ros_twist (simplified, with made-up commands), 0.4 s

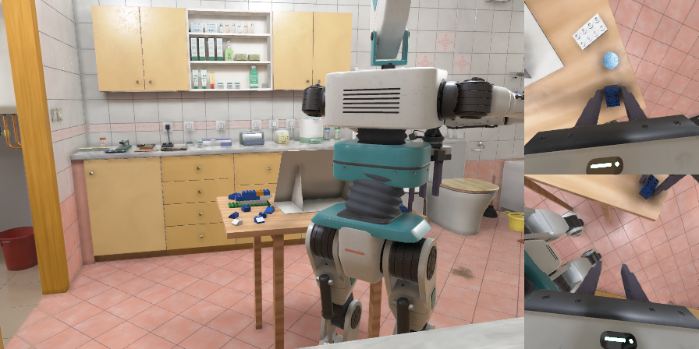R 259 -101 145, 0 0 -100, 83 -56 0, 46. L 453 43 19, 0 1 -100, 54 -84 0, 45. Base. Camera -1121 -418 475, 78 60 -19, 61 -79 -1

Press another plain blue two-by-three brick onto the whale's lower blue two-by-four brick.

right_twist: {linear: {x: 0.000, y: 0.000, z: 0.000}, angular: {x: 0.00, y: 0.00, z: 0.00}}
right_gripper: {position: 0.046}
left_twist: {linear: {x: 0.000, y: 0.000, z: 0.008}, angular: {x: 0.00, y: 0.01, z: 0.00}}
left_gripper: {position: 0.000}
cmd_vel: {linear: {x: 0.000, y: 0.000}, angular: {z: 0.000}}
